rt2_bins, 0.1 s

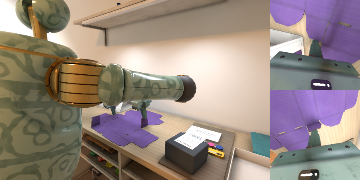R 547 -127 75, 25 -5 -97, 95 -17 26, 0. L 597 172 15, 28 11 -95, -95 19 -25, 0. Base. Camera -90 -534 394, 79 58 -21, 59 -81 -1

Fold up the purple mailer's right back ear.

0 130 137 118 128 128 128 255 128 128 128 128 128 128 255 128 128 128
